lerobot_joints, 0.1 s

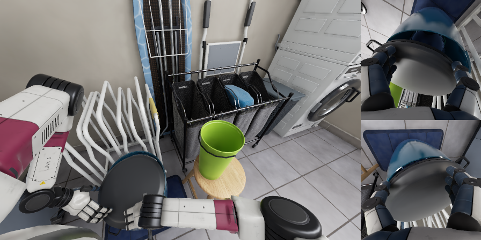R joints 93 -9 71 94 -135 -62 -24, 379 225 496, -1 37 -93, -75 61 25, 119, tips 0 -77 141, 23 60 147, 0 60 146, -23 64 147. L joints 128 40 -29 122 114 -62 78, 328 421 491, 29 -29 -91, 40 90 -16, 122, tips 0 77 140, 23 -60 147, 0 -62 146, -23 -64 147. Torso joints 7. Camera 343 36 1128, 67 32 -67, 43 -90 0
{"right_j1.pos": 92.5, "right_j2.pos": -8.7, "right_j3.pos": 70.9, "right_j4.pos": 94.1, "right_j5.pos": -135.4, "right_j6.pos": -61.7, "right_j7.pos": -24.4, "right_grip.pos": 95, "right_thumb_x.pos": 0.0, "right_thumb_y.pos": -76.5, "right_thumb_z.pos": 140.6, "right_index_x.pos": 23.0, "right_index_y.pos": 60.0, "right_index_z.pos": 146.6, "right_middle_x.pos": 0.0, "right_middle_y.pos": 60.5, "right_middle_z.pos": 146.5, "right_ring_x.pos": -23.0, "right_ring_y.pos": 63.7, "right_ring_z.pos": 146.7, "left_j1.pos": 127.9, "left_j2.pos": 39.6, "left_j3.pos": -29.4, "left_j4.pos": 122.3, "left_j5.pos": 114.0, "left_j6.pos": -61.9, "left_j7.pos": 78.1, "left_grip.pos": 97, "left_thumb_x.pos": 0.0, "left_thumb_y.pos": 77.1, "left_thumb_z.pos": 140.5, "left_index_x.pos": 23.0, "left_index_y.pos": -60.2, "left_index_z.pos": 146.6, "left_middle_x.pos": 0.0, "left_middle_y.pos": -62.3, "left_middle_z.pos": 146.0, "left_ring_x.pos": -23.0, "left_ring_y.pos": -63.9, "left_ring_z.pos": 146.7, "t1.pos": 7.3}

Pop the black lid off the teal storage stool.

{"right_j1.pos": 93.4, "right_j2.pos": -7.0, "right_j3.pos": 71.0, "right_j4.pos": 97.0, "right_j5.pos": -134.3, "right_j6.pos": -63.0, "right_j7.pos": -22.8, "right_grip.pos": 83, "right_thumb_x.pos": 0.0, "right_thumb_y.pos": -62.2, "right_thumb_z.pos": 144.8, "right_index_x.pos": 23.0, "right_index_y.pos": 59.9, "right_index_z.pos": 146.9, "right_middle_x.pos": 0.0, "right_middle_y.pos": 59.9, "right_middle_z.pos": 146.9, "right_ring_x.pos": -23.0, "right_ring_y.pos": 64.0, "right_ring_z.pos": 146.7, "left_j1.pos": 127.3, "left_j2.pos": 38.9, "left_j3.pos": -26.7, "left_j4.pos": 125.8, "left_j5.pos": 117.8, "left_j6.pos": -62.7, "left_j7.pos": 72.7, "left_grip.pos": 85, "left_thumb_x.pos": 0.0, "left_thumb_y.pos": 62.8, "left_thumb_z.pos": 144.5, "left_index_x.pos": 23.0, "left_index_y.pos": -60.5, "left_index_z.pos": 147.0, "left_middle_x.pos": 0.0, "left_middle_y.pos": -57.5, "left_middle_z.pos": 147.0, "left_ring_x.pos": -23.0, "left_ring_y.pos": -64.3, "left_ring_z.pos": 146.6, "t1.pos": 7.4}
